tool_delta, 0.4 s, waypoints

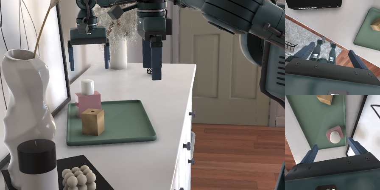R -173 335 1472, 0 100 2, -98 1 -19, 97. L 17 250 1061, 0 100 0, -16 0 99, 110. Base. Camera 1467, 0 28 96, 100 2 0

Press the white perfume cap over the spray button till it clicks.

R525454481500500500513 L500500500 B500500500
